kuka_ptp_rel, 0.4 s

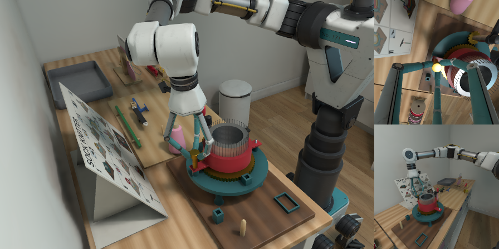R joints 117 23 -109 80 -66 85 71, 575 -19 159, -8 1 -100, -95 31 8, 19, tips 0 -16 198, 16 6 198, -12 10 199. Torso joints 254. Base. Camera 863 452 648, -41 -70 -58, -85 53 -5

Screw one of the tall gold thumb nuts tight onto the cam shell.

PTP_REL {A1 0.75, A2 -0.09, A3 -1.45, A4 0.29, A5 0.94, A6 -1.04, A7 0.79}
GRIP(4.7)
SET_thumb({thumb_x 1.0, thumb_y -0.8, thumb_z 0.8})
SET_index({index_x -1.6, index_y 1.9, index_z 0.0})
SET_middle({middle_x -1.0, middle_y -2.1, middle_z 0.0})
SET_torso({t1 1.1})
